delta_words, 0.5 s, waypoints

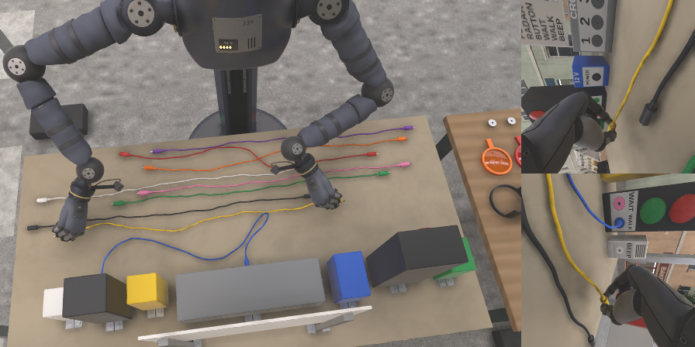R -546 1232 319, -70 67 -24, 26 -7 -96, 1, tips 12 34 124, 16 57 125, 7 44 69, -10 40 61, -21 40 55. L 257 1232 426, 74 67 -3, -3 8 100, 2, tips 13 -33 124, 16 -56 126, 6 -44 69, -10 -40 61, -21 -39 55. Base. Camera 1274, 2 92 39, 100 -2 0

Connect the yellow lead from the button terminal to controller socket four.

R right 54 up 36 near 5 tipaway 2 ccw 20 tipleft 5 close 1t505510497i501491497m500500495r500501496l500501497 L left 50 up 36 near 20 tipaway 2 cw 20 tipright 3 close 2t503488497i502511496m500500494r500499496l500499496 B500500500
